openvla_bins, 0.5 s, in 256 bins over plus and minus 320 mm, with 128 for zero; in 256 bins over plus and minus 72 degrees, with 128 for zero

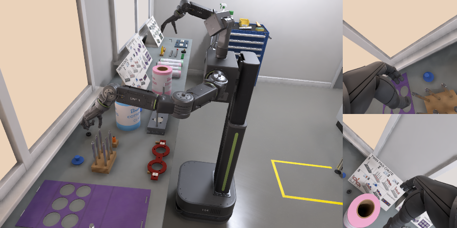R -15 -575 1730, -5 84 55, -99 -11 7, 81, tips 13 -10 103, 18 89 104, 3 90 105, -11 90 102, -24 88 86. L -352 56 1118, -5 84 55, 97 -8 21, 36, tips 13 -14 105, 20 -62 106, 5 -64 105, -9 -34 56, -18 -33 50. Base. Camera 1735, 5 -84 -55

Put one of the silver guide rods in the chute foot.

128 128 128 128 128 128 255 128 128 128 128 128 128 128 128 128 128 128 128 128 128 128 126 137 129 128 128 128 58 128 126 128 128 130 128 128 129 128 128 128 128 128 128 128 128 128 128
